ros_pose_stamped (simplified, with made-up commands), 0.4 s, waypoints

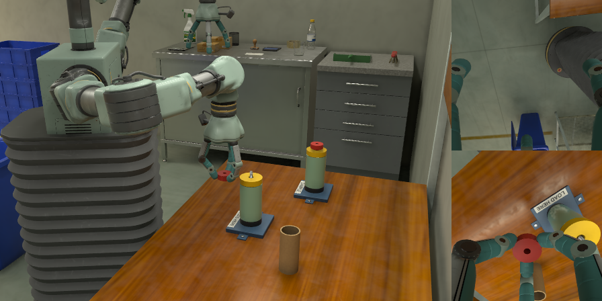R 399 -312 172, 0 0 -100, 100 4 0, 29, tips 0 -22 146, 20 11 146, -20 12 146. L 383 354 375, 0 0 -100, 0 -100 0, 142, tips 0 82 147, 71 -41 147, -71 -41 147. Base. Camera 342 -1356 635, 5 93 -36, 100 -6 -1
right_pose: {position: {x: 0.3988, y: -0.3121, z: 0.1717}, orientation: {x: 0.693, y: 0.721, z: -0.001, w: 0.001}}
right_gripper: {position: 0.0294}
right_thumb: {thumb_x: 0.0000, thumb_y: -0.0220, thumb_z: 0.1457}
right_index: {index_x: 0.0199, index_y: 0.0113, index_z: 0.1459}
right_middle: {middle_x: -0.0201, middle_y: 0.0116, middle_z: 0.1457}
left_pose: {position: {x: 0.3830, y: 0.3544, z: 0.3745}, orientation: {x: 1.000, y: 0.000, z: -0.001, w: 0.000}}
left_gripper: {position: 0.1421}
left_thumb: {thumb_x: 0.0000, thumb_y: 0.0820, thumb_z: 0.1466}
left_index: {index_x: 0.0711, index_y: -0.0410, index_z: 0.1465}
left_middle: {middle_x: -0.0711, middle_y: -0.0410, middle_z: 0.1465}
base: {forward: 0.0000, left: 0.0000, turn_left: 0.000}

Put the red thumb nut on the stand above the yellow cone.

right_pose: {position: {x: 0.4684, y: -0.2737, z: 0.2263}, orientation: {x: 0.685, y: 0.728, z: -0.001, w: 0.000}}
right_gripper: {position: 0.0144}
right_thumb: {thumb_x: 0.0000, thumb_y: -0.0112, thumb_z: 0.1409}
right_index: {index_x: 0.0046, index_y: 0.0029, index_z: 0.1382}
right_middle: {middle_x: -0.0052, middle_y: 0.0034, middle_z: 0.1387}
left_pose: {position: {x: 0.3828, y: 0.3552, z: 0.3742}, orientation: {x: 1.000, y: 0.000, z: -0.001, w: 0.000}}
base: {forward: -0.0001, left: 0.0001, turn_left: 0.000}
